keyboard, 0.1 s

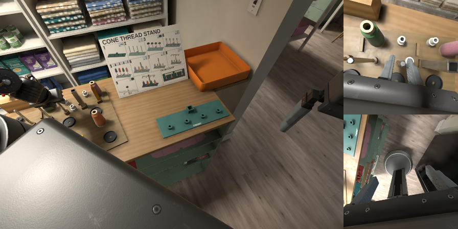R 271 259 133, 0 100 0, 87 0 -49, 110. L -530 574 480, -19 87 46, 93 0 37, 28. Base. Head 29 54. Camera 1528, 0 81 58, 100 0 0

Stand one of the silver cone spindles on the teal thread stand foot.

L> x28
